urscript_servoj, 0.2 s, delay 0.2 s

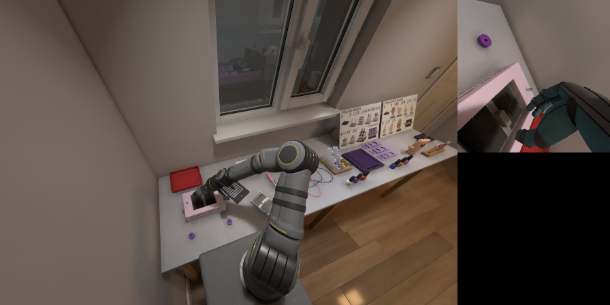R joints 47 51 53 124 18 6 -126, 450 120 117, 39 -2 -92, 3 100 0, 31, tips 13 17 105, 20 61 105, 5 61 106. Torso joints 582. Base. Camera 17 131 818, 68 -24 -70, -33 -94 0
servoj([0.8252, 0.8835, 0.9326, 2.1562, 0.3106, 0.1016, -2.1931])
rq_move(157)
set_thumb([0.013, 0.017, 0.105])
set_index([0.020, 0.061, 0.105])
set_middle([0.005, 0.061, 0.106])
set_torso([0.582])
set_base([0.000, 0.000, 0.0000])

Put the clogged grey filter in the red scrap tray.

servoj([0.8357, 0.9095, 0.9390, 2.1512, 0.2822, 0.1071, -2.2227])
set_base([0.000, 0.000, -0.0005])
